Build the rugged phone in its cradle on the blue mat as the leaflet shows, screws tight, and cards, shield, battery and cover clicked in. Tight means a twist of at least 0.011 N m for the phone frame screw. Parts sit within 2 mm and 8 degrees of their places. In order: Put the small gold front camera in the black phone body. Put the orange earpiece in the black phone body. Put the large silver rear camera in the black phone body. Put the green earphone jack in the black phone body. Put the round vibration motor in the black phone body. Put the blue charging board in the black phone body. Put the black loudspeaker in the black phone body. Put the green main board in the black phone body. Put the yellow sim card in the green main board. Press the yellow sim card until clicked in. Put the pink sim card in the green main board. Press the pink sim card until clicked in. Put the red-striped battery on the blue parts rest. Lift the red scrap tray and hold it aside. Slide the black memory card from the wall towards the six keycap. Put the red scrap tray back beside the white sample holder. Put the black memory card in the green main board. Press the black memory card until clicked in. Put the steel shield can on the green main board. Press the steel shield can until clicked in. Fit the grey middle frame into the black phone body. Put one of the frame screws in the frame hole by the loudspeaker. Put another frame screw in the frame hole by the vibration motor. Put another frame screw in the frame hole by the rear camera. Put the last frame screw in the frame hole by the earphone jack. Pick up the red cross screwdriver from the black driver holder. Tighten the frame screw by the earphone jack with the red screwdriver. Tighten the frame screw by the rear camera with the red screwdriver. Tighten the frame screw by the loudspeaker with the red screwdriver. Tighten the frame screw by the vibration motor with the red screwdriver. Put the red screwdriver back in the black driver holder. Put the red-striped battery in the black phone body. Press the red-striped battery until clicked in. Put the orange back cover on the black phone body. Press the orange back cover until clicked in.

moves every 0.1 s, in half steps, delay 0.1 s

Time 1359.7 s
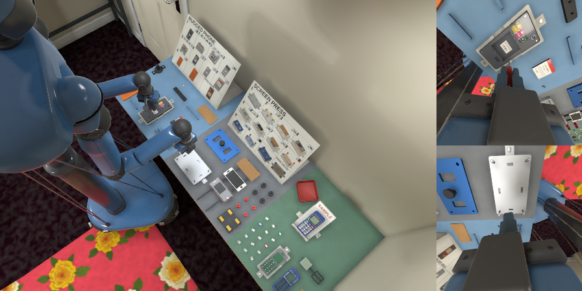C567 R465826384500600499431500427000e391788346 L417833445500600500600500496013e333789436

L461502469500390500500
L472502477500390500500
L484502484500390500500
L493502493500396500500
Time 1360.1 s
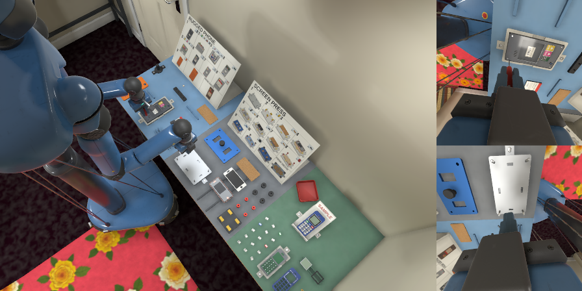C567 R465826384500600499431500427000e391788346 L409833439500600500570500571013e324788436

L498504496499432502500
L499504497
L499502497500496500500
hold
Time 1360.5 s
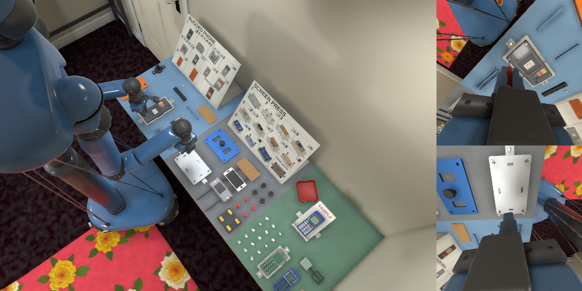C567 R466826384500600499431499427000e391788346 L408833438500600500527500596013e324788436

hold
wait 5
L496504495
hold
L497504493
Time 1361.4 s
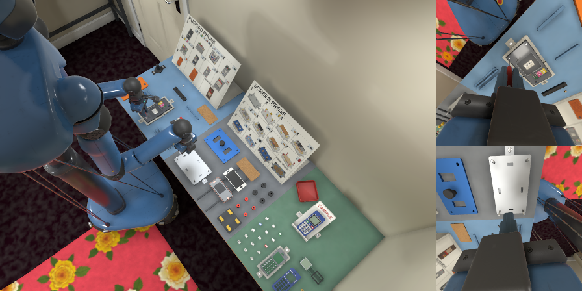C567 R466826384500600499431500427000e391788346 L408833438500600500527500596013e324788436

hold
L498502496
hold
L496506495
L496510495
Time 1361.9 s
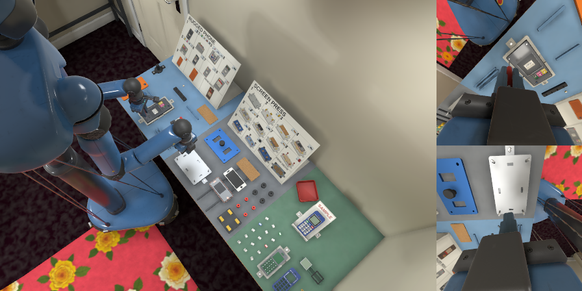C567 R466826384500600499431500427000e391788346 L408834438500600500527500596013e324788436

L496512495
L496510495
L496508495
L495510497
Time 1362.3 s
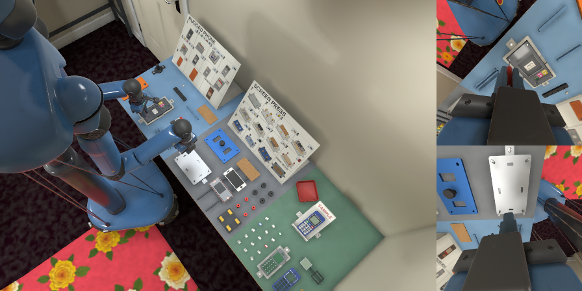C567 R466826384500600499431500427000e391788346 L408835438500600500527500596013e324788436

L495512497
L496512495502500501500
hold
hold
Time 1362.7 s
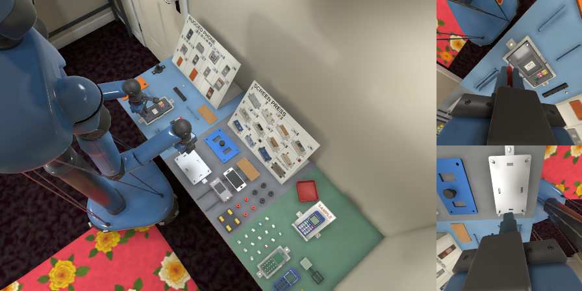C567 R465826384500600499431500427000e391788346 L408835438501600500527500596013e323788436

L495510497499504502500
L495510497500532500500
L497508498500564500500
L498508499499580502500
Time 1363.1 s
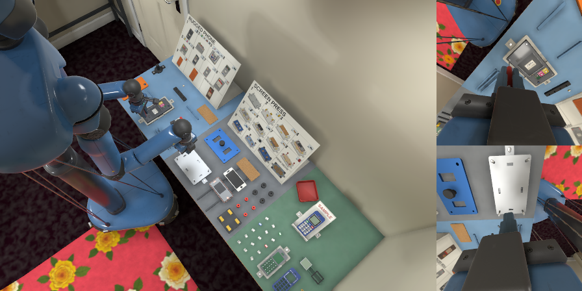C567 R465826384500600499431500427000e391788346 L408835438501600500536499593013e323788436

L496506499500584500500
L497508498500586500500
L498508496502586501500
L498508496502584501500
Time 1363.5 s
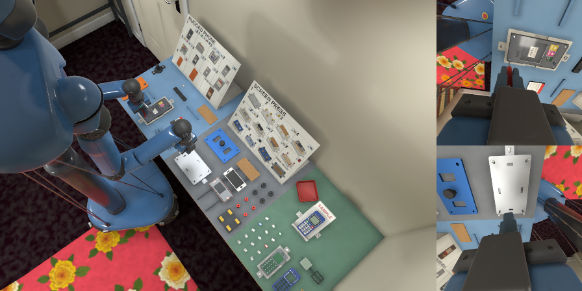C567 R466826384500600499431500427000e391788346 L408835438501600500584500554013e323788436

L498506496500584500500
L496508495500586500500
L497508493500586500500
L499508494500584500500
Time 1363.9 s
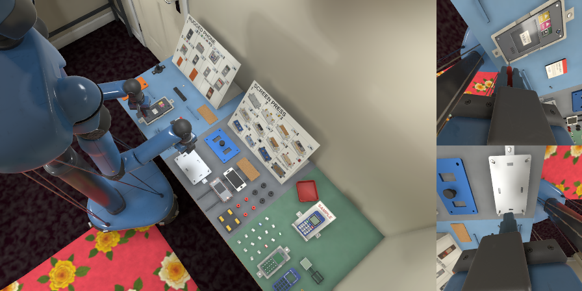C567 R465826384500600499431500427000e391788346 L408835438501600500600499493013e324788436

L499508494500584500500
L499508494500586500500
L502508494499586502500
L500508493499586502500
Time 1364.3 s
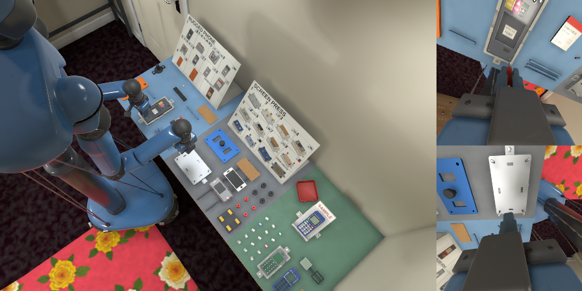C567 R465826384500600499431500427000e391788346 L408835438500600500575500434013e324788436

L496508495498584499500
L496506495498584499500
L497508493499584502500
L497508493499586502500
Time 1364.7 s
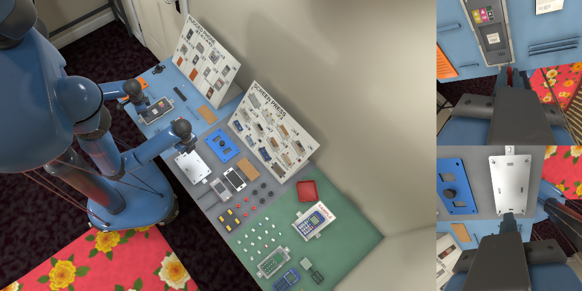C567 R466826384500600499431500427000e391788346 L408835438500600500521500402013e324788436

L494508494498586499500
L493508493498586499500
L496508492499586502500
L496508492501584503500
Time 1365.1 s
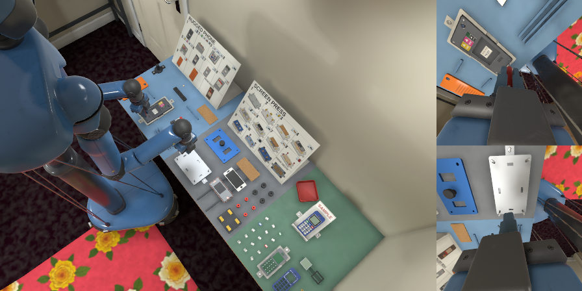C567 R466826384500600499431500427000e391788346 L408835438501600500458500409013e323788436

L496508492499584502500
L496508492499584502500
L496508495499584502500
L496508495499586502500
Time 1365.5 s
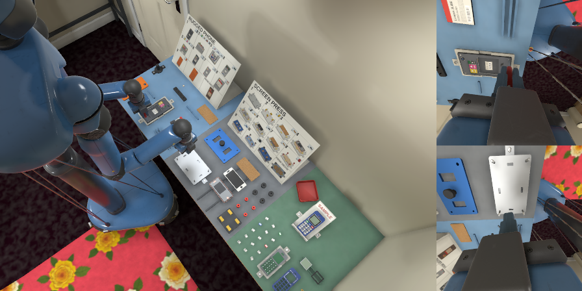C567 R466826384500600499431500427000e391788346 L408835438500600500412500453013e324788436

L494508494500586500500
L494508494500584500500
L494508494499584502500
L493508496499586502500
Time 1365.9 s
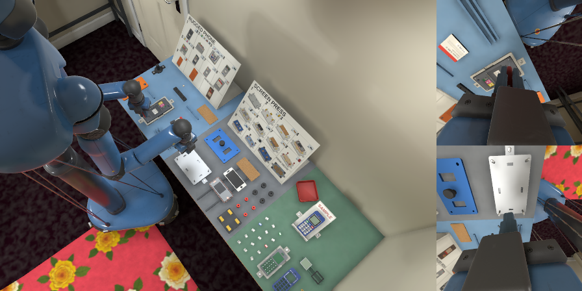C567 R465826384500600499431500427000e391788346 L408835438500600501401500515013e324788436

L495508497499586502500
L495508497499568502500
L495508497499534502500
hold
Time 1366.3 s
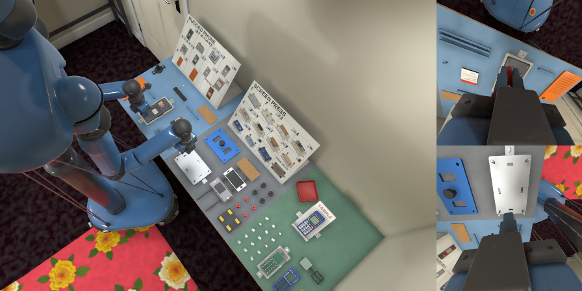C567 R465826384500600499431500427000e391788346 L408835438500600500427500568013e324788436

hold
L497500498500500500500
L497500498500492500500
L498500496500452500500
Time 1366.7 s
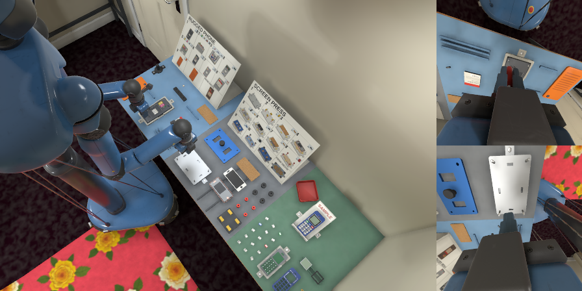C567 R466826384500600499431500427000e391788346 L408835438500600500430500571013e323788436

L500502493502410501500
L500502493502392501500
L499502494500390500500
L498502496500388500500
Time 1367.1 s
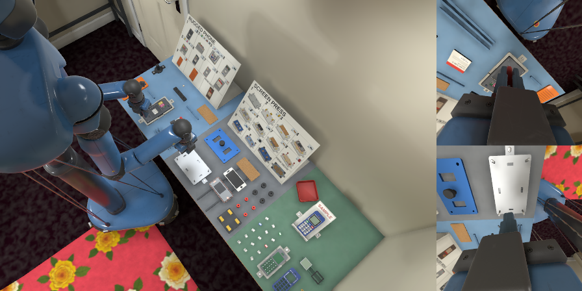C567 R466826384500600499431500427000e391788346 L408835438500600501402500521013e324788436

L498502496500388500500
L499502497500388500500
L499502497500386500500
L498504496500386500500
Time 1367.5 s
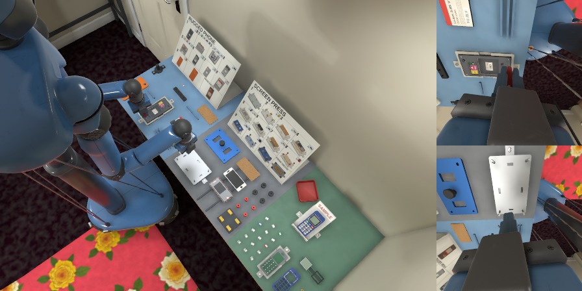C567 R466826384500600499431500427000e391788346 L408834438500600500420500440013e324788436

L498504496500388500500
L497502498500388500500
L498502499500388500500
L497502498500388500500
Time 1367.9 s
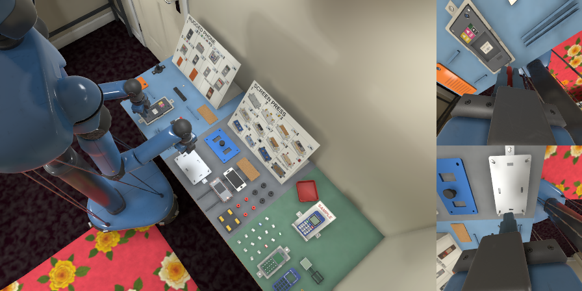C567 R466826384500600499431500427000e391788346 L409835438500600500494500400013e324788436

L498502496500388500500
L498502496500386500500
L497502498500386500500
L495502497500388500500
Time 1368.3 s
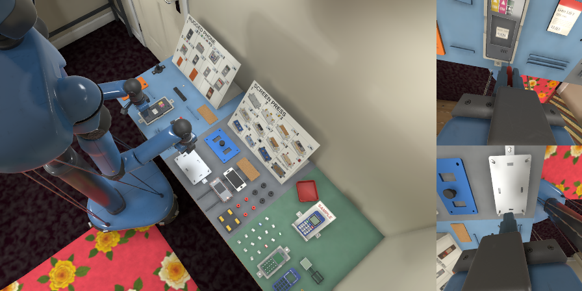C567 R466826384500600499431500427000e391788346 L409835438500600499572499430013e324788436

L496504495502388501500
L498504496502388501500
L498502496500388500500
L496502495500388500500
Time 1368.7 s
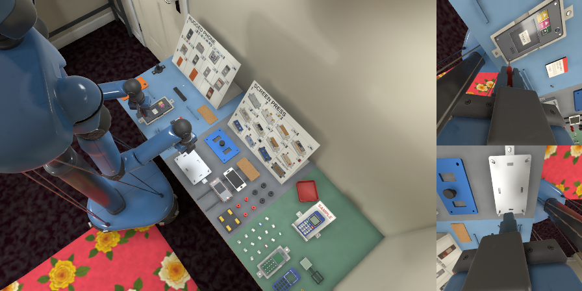C567 R466826384500600499431500427000e391788346 L408835438500600500600500509013e324788436

L496502495500388500500
L494502494501386498500
L496502495501394498500
L498504496500436500500
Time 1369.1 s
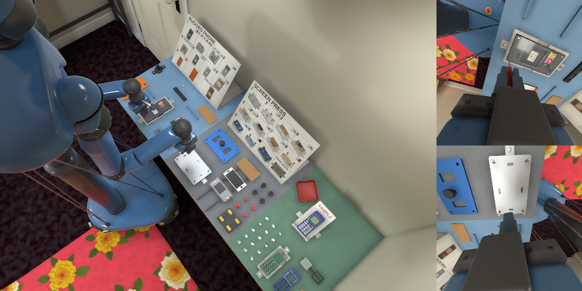C567 R466826384500600499431499427000e391788346 L408835438500600500557500582013e323788436

L498506496500478500500
L495508497
L495508497
hold
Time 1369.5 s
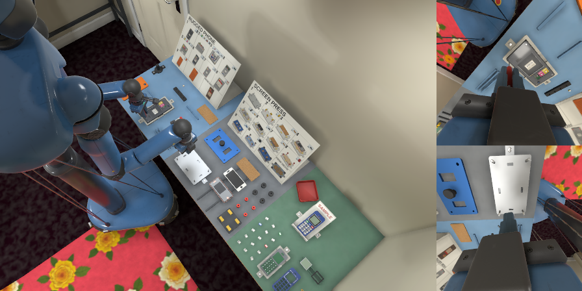C567 R466826384500600499431500427000e391788346 L408835438501600500531500595013e323788436

hold
L498508496501520503500
L498508496501554503500
L497508498500576500500
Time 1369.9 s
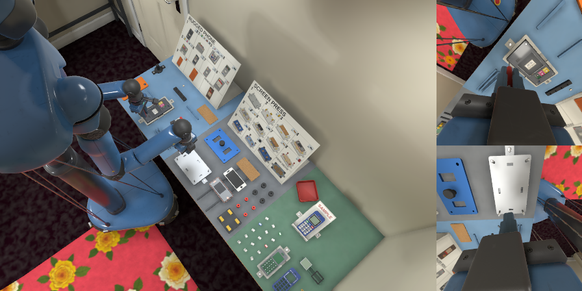C567 R465826384500600499431500427000e391788346 L408835438501600500537500593013e323788436

L497508498500584500500
L496508495500586500500
L496508495500572500500
L496508495500550500500
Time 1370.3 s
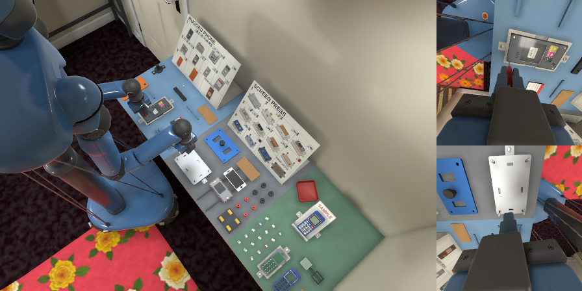C567 R465826384500600499431500427000e391788346 L408835438501600500583499556013e323788436

L498508496499534502500
L499508494501530503500
L496508495500530500500
L497508493500530500500
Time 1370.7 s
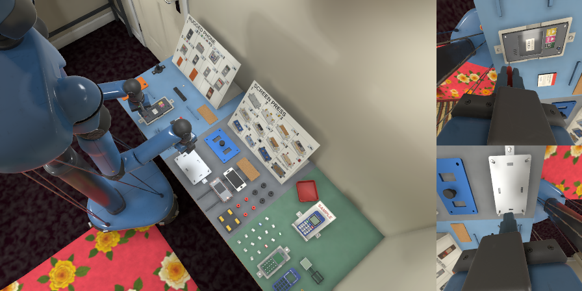C567 R465826384500600499431500427000e391788346 L408835438500600500596500529013e324788436

L499508494499528502500
L499508494499532502500
L496508495498552499500
L498508496498574499500
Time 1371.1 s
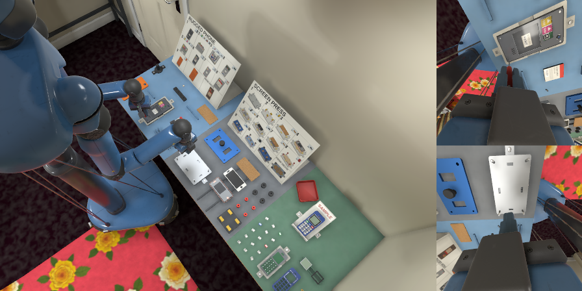C567 R465826384500600499431500427000e391788346 L408835438500600500600500507013e324788436

L497508493500582500500
L497508493500584500500
L499508494499586502500
L498508496499586502500
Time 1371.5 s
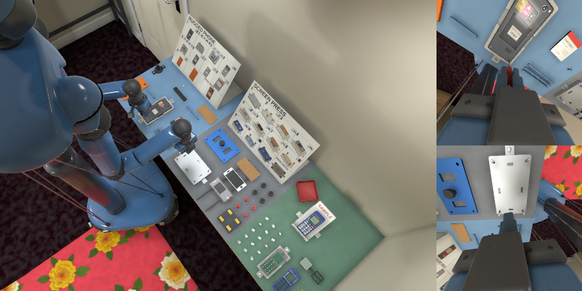C567 R465826384500600499431500427000e391788346 L408835438501600501587500450013e324788436

L497508493499584502500
L496508492500584500500
L496508492499586502500
L496508492499586502500
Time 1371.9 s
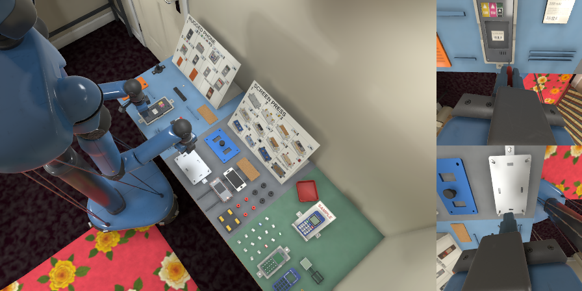C567 R466826384500600499431500427000e391788346 L409835438501600501540500409013e324788436

L496508492499586502500
L496508492499586502500
L494508494499572502500
L496506495499548502500
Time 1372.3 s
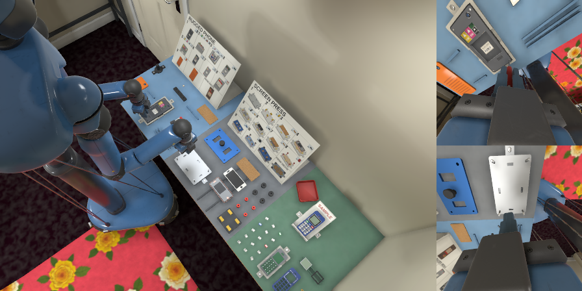C567 R466826384500600499431500427000e391788346 L409835438500600500477500403013e324788436

L496506495499534502500
L496506495499530502500
L494508494500528500500
L494508494500528500500
